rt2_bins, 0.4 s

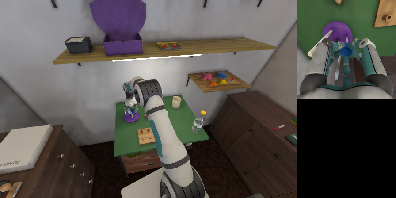R 707 0 940, 0 0 -100, -31 95 0, 30, tips 0 -22 146, 21 -7 145, 13 18 145, -14 19 145, -22 -7 145. Base. Camera 19 152 1669, 69 -31 -66, -42 -91 0

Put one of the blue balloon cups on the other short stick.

0 128 128 131 128 128 128 202 128 116 133 138 124 132 134 138 133 123 140 134 115 124 134 128 128 128
